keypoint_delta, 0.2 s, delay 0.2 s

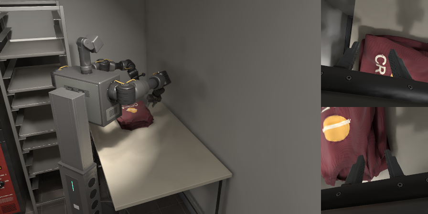R -79 924 1983, -35 87 35, 89 19 42, 41. L -176 853 2150, 24 90 38, 33 29 -90, 60. Base. Camera 1079, 0 43 90, 100 -1 0

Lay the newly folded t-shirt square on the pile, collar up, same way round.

R491513522502501499501498502 L500500500 B500500500
